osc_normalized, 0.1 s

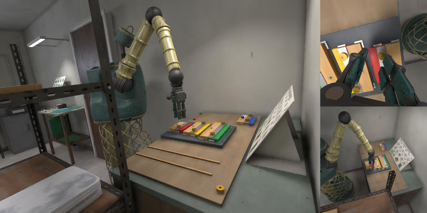R 506 -444 145, 0 0 -100, -52 85 0, 35. Camera 563 -1425 404, -17 97 -19, 98 15 -12

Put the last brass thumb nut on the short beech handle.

[-0.014, -0.018, 0.005, 0.000, 0.000, -0.008, 0.37]
